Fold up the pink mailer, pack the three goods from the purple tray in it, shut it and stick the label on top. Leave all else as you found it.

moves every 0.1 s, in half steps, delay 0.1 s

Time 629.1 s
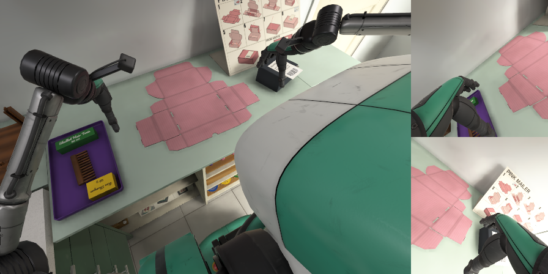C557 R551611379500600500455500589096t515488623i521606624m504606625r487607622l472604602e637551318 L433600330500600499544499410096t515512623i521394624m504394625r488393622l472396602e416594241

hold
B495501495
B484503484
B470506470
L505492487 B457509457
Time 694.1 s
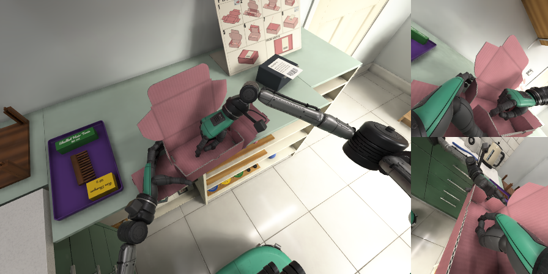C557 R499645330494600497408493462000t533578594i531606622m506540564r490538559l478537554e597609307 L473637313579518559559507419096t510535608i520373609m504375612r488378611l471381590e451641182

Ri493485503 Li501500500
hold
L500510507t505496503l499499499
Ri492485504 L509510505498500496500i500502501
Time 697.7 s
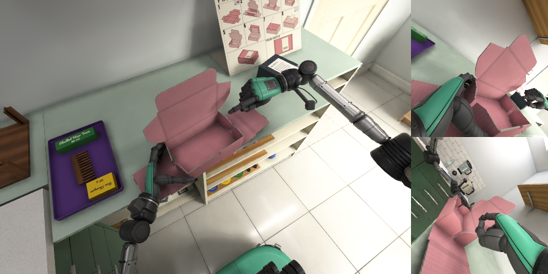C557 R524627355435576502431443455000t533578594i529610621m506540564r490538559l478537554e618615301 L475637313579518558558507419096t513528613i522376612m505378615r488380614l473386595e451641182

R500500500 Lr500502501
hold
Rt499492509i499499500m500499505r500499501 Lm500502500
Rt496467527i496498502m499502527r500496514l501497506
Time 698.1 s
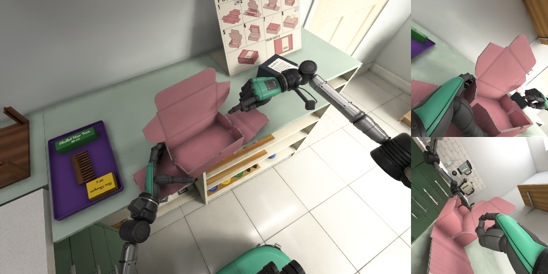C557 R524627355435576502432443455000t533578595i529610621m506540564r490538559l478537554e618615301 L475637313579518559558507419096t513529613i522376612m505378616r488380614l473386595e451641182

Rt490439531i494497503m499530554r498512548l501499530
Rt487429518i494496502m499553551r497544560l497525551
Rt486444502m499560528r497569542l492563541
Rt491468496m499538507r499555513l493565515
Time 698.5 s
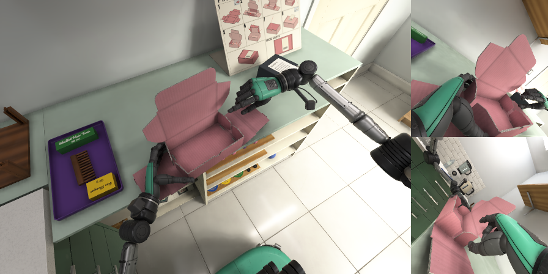C557 R524627355435576502432443455080t519502626i522606624m504588625r487578623l474563609e618615301 L475637313579518559558507419096t513529613i522376612m505378615r488380614l473386595e451641182

Rt496486497m500518500l498536496
Rr500510498l500514494
Rr500504499
Lt500499500
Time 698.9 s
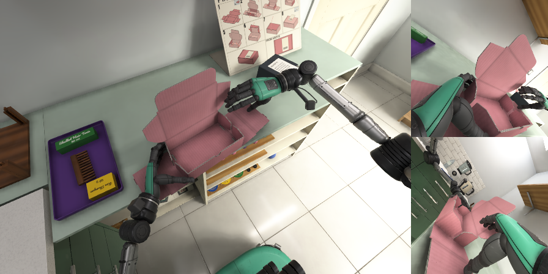C557 R524627355435576502432443455096t515489623i521606624m504606626r487607622l472604602e618615301 L475637313579518558558507419096t513529613i522376612m505378615r488380614l473386595e451641182

Rt506503501i500503499m500501500
Rt536526501i501509496m500509498r500504499l500501500
Rt557556487i503524486m500522495r498515494l497504497 Lm500502501
Rt548581466i505531478m500536485r497525487l494510493
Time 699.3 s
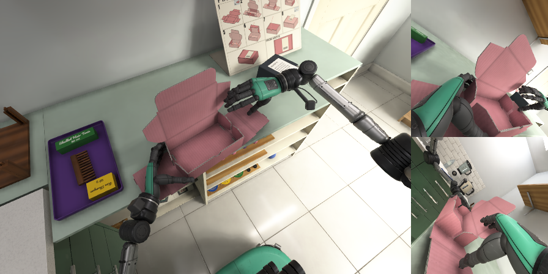C557 R524627355435576502432443455087t554514623i522616620m504617624r487613620l471604602e618615301 L475637313579518558558507419096t513528613i522376612m505378615r488380614l473386595e451641182

Rt508585454i505529475m500534481r496528482l490517485
Rt485558465i503514486m500518487r497516489l491515485
Rt480528483i501503497m500509491r498510491l495506494
Rt489509496i500501498m500502498r499506494l498502497
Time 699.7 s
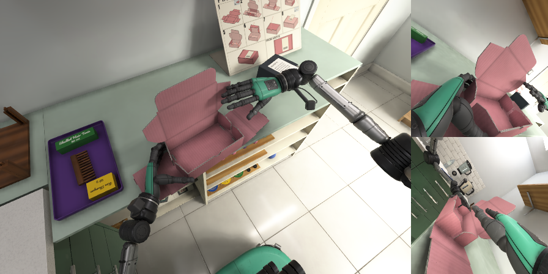C557 R524627355435576502432443455031t562599577i527640601m504650605r483640603l461619590e618615301 L475637313579518558558507419096t512528613i522376612m505378616r488380614l473386595e451641182

Rt494498506i501493506m500473517r500492506l499499500
Rt491489513i502482514m501415516r503441521l503474514
Rt484483516i503482513m501395473r507401493l512434505
Rt476482514i501481510m501428443r507415450l516424470
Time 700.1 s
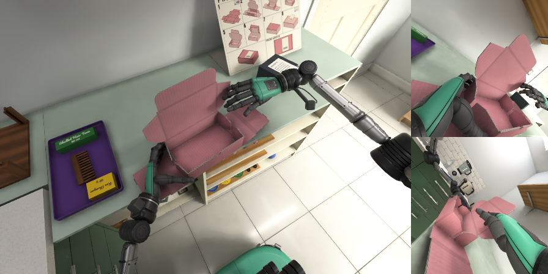C557 R524627355435576502432443455000t555588590i528621617m505563616r486577619l468584606e618615301 L475637313579518558558507419096t512528613i522376612m505378616r488380614l473386595e451641182

Rt478491504i500489504m500476449r504461440l510453450
Rt488496499i500495501r501495466
Rt498495494i500498500m500501493
Rt502493498i500501499r500500497l501501496
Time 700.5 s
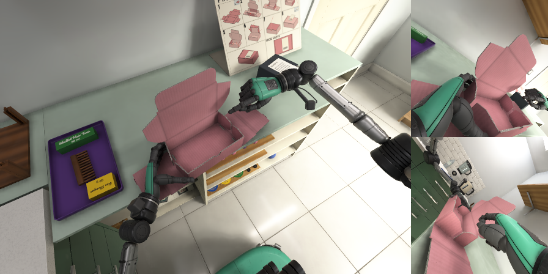C557 R524627355435576502432443455000t533581595i528609622m505540565r490537560l478537556e618615301 L475637313579518558558507419096t512528613i522376612m505378616r488380614l473386595e451641182

R528502503498510499500t500497499 Lt502500500
R575502507497526498500t499498500 Lt502501500
R604502502496538500500e616482443
R607506489496542500500t500499500
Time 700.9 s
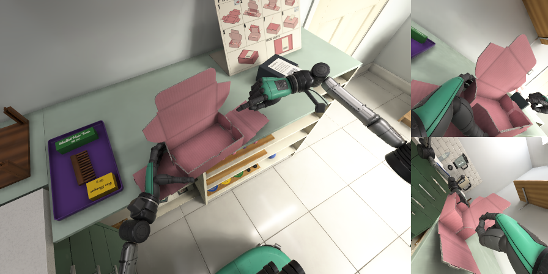C557 R541628356437577514423442472000t533579595i528610621m505541564r490537558l478538555e633613294 L475637313579519559558507419096t513529613i522376612m505378616r488380614l473386595e451641182

R579508484498532499500
R542508488500518500500e555460463 Lt500499500
R520508493500510500500
R517508494500506500500
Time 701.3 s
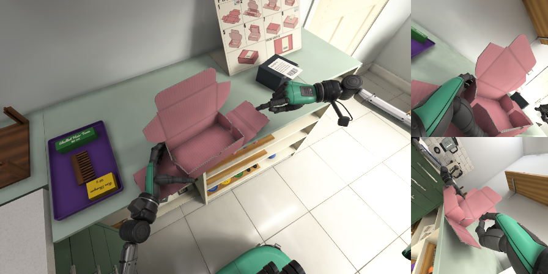C557 R551629354440577523420442483000t533578594i528610621m505541564r490537558l478538555e649605285 L475637313579518558558507419096t513530612i522376612m505378616r488380614l473386595e451641182

R519508492500506500500 Lt500498501i500502501r501503501
R517508494500508500500 Lt500497502
R516508493500508500500 Lm501503501l499501501
R516508493500508500500 Lr500502501
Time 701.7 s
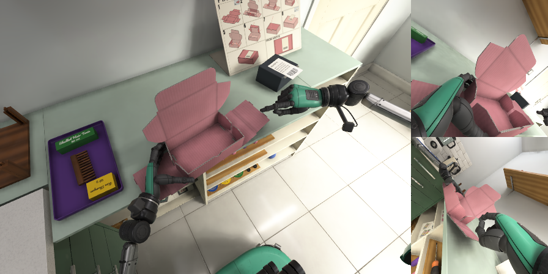C557 R555631352441577526419442488000t533578594i528610621m505541564r490537558l478538555e653600281 L475637313579518558558507419096t513528614i522376612m505378616r488380614l473386595e451641182

R517508494498508499500 Lt501500500i500501501m500502501
R519508492500508500500e516466484 Lr500501501
R520508493500508500500e513470487 Lt501501500
R512512491500506500500e512478488 Lt501501499m500501500l499500500
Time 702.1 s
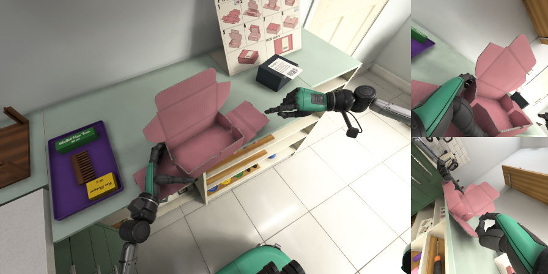C557 R560632351443577530419442493000t533578594i528610621m505541564r490537558l478538555e657593278 L475637313579518558558507419096t513529613i522376612m505378616r488380614l473387595e451641182

R508514491500508500500e511510481
R513522489498510499500e513536470 Lr500502501
R520520493500514500500e514544462 Lt499497502i500503502m500502501r500503501
R521520492500514500500e512542461 Lt498494504i500504502m500503501
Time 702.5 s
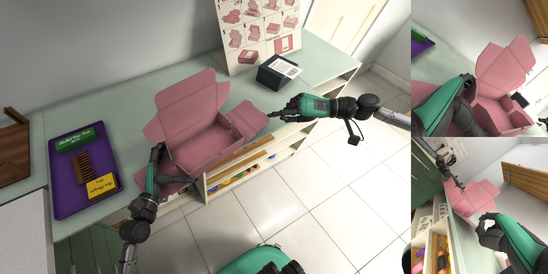C557 R563636349446577535418442500000t533578594i528610621m505541564r490537558l478538555e659598272 L475637313579519559558507419096t513530612i522376612m505378616r488381614l473387595e451641182

R520520491500514500500e508538463 Lt498493504i500505502m500504501r500503501
R517528491500516500500e506536462 Lt499495502i500504502m500503501
R516546489504522500500e507538453 Lt500498501i500502501
R514562488506528501500 Lt501500500i500501501m500502501
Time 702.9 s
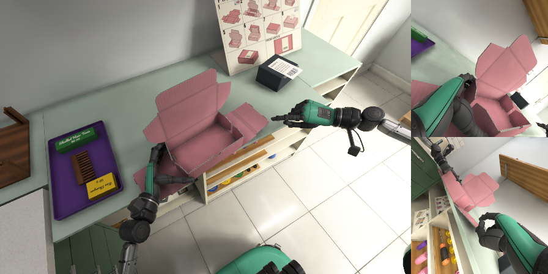C557 R567643348450576542419442509000t533578594i528610621m505541564r490537558l478538555e661607263 L475637313579518558558507419096t513527614i522377612m505379616r488381614l473386595e451641182

R495552497504524500500 Li500500501r500502501
R475534506503514499500 Lt501501499m500501500r500501501
R469518512503506499500 Lt501501499i500501500
R469506512 Li500501500
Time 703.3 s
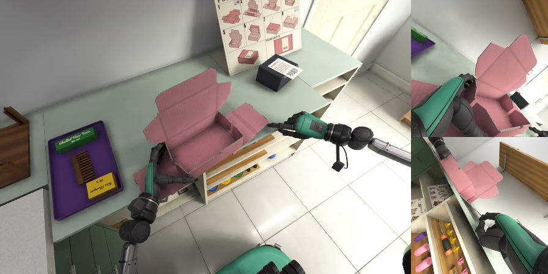C557 R563651349455574550421441517000t533578594i528610621m505541564r490537558l478538555e660611263 L475637313579518558558507419096t513530612i522376612m505378615r488380614l473386595e451641182

R469500512 Lt501500500r500502501
R474500512 Lt500498502i500502501m500502501r500503501
R484500507 Lt499495503i500504502m500503501r500504502
Lt498494504m500504502
